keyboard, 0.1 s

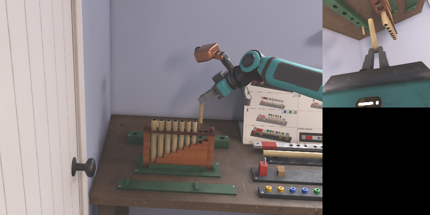R 168 740 1603, -69 66 29, -38 0 -92, 14. Camera 1008, 2 44 90, 100 -3 0

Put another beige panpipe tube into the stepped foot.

> f2 s6 x13
